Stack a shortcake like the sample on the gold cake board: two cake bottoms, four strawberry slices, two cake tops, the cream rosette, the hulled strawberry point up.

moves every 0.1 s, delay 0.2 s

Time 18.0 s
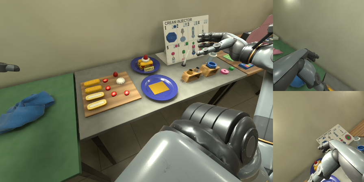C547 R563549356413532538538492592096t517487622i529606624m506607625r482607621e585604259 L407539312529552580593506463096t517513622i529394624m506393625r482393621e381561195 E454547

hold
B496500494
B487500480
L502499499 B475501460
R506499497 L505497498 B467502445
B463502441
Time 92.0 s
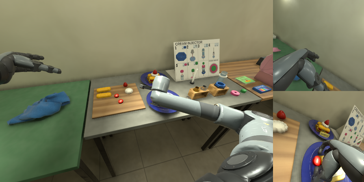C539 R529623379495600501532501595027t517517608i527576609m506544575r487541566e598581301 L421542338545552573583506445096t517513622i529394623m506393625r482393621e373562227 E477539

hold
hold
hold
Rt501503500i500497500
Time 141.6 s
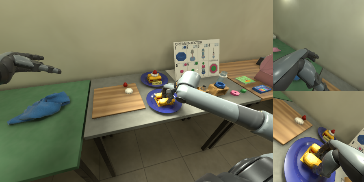C539 R545614371500600500475500597029t516523624i526570625m506568625r487540566e613573281 L421542338545552573583506445096t517513622i529394623m506393625r482393621e373562227 E477539

hold
Rm500499500
R500500499504500501500
R500499498508500502500
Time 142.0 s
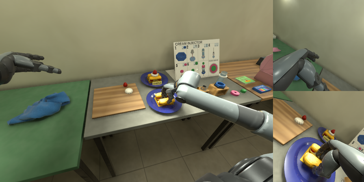C539 R545614371500600500475500597034t516522624i526572625m506573625r487540567e613573281 L421542338545552573583506445096t517513622i529394623m506393625r482393621e373562227 E477539

R500498497511500503500
R500498497513500504500
R501498497513500504500
R500499497513500503500
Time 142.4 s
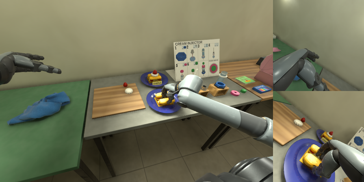C539 R545614370497599513476487596034t516522624i526572625m506572625r487540567e614579273 L421542338545552573583506445096t517513622i529394623m506393625r482393621e373562227 E477539

R500499498511500503500
R500500498508500502500e499510485
R500500502504500501500
R499500506
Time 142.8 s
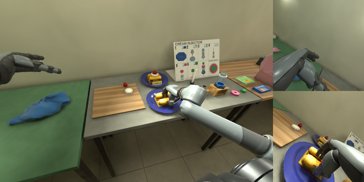C539 R545613370493595529477470593034t516522624i526572625m506572625r487540567e613586265 L421542338545552573583506445096t517513622i529394623m506393625r482393621e372562227 E477539

R498500508
R498500506
R499498502
R501498497
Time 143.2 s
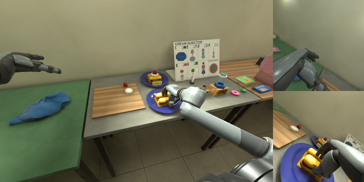C539 R545613372492594532477467591034t516522624i526572625m506572625r487540567e613586266 L421542338545552573583506445096t517513622i529394623m506393625r482393621e373562227 E477539

R501498496
hold
hold
hold
